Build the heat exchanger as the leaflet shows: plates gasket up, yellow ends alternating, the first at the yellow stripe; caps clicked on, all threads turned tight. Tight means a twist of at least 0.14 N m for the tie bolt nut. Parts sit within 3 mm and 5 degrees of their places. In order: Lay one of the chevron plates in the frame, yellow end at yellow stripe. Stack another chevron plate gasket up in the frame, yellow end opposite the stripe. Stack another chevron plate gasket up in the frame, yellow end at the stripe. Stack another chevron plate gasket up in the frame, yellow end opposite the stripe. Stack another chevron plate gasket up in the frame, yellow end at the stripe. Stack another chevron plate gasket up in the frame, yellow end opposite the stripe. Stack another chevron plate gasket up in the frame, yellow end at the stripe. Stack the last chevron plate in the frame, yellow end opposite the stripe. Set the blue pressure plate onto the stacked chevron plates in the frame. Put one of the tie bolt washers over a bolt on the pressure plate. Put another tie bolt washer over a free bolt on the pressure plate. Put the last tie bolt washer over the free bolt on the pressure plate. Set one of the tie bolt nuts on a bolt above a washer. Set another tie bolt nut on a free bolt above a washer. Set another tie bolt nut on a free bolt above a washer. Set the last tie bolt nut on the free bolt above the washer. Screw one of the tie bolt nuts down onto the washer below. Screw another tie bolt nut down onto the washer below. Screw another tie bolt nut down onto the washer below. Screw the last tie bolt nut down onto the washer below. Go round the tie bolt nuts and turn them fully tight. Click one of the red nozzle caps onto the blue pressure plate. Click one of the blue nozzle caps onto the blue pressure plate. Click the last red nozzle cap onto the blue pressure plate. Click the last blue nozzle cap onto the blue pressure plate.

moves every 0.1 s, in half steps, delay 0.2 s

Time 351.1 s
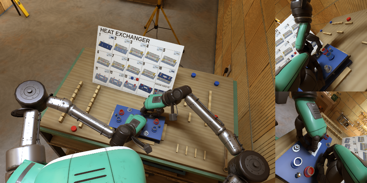C554 R524710368501600501402500522002t514534606i519558609m506544563r490542556l478541551e593666296 L512714348509598516449518416000t517459603i519449606m506455563r490457556l478458551e417652350

R509508516500488502500t499498500i499502500r500499501l500500501
R507506514500480502500t498497501 L500532502
R505504507500460502500t499497500i500502499e476502528
R501502504500444500500t500495501i499505499m500500502r500500501l501500501
R501502504500458500500t502497500i499505498m500500505r500499503l501498503
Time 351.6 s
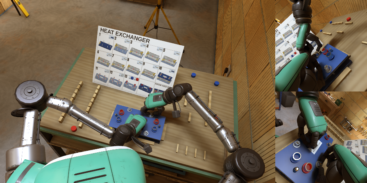C554 R525711370499600501400499504006t514532606i518562609m506543564r490541558l478541552e590667300 L512714348509598516449518416000t517459603i519449606m506455563r490457556l478458551e417652350

Rt503499500m500500506r500499506l500499502
Rt503500500i500501500m500500506l501498503
Ri500499500m500500505r500500504l501499503
Rl501499503
Rr500500502
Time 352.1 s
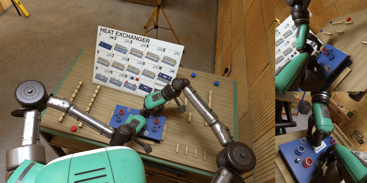C554 R525711370499600501401500486011t517529607i517566608m506543572r490540564l479539556e586668304 L512714348509598516449518416000t517459603i519448606m506455563r490457556l478458551e417652350

R503504505m500501501l500500502
R505504507
R504504509
R503504507l500501501
R501504504500498500500
hold
